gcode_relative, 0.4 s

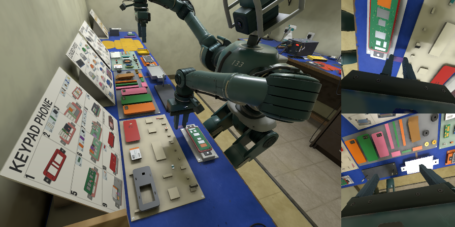R 433 -348 280, 0 0 -100, 0 -100 0, 110. L 368 124 46, 1 -1 -100, 100 5 1, 25. Base. Camera 580 596 480, -27 -76 -59, -95 30 5

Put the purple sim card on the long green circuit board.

T2 G91 G1 X-45.1 Y68.6 Z-1.0 A0.2 B-0.1 C-2.1 S23.6
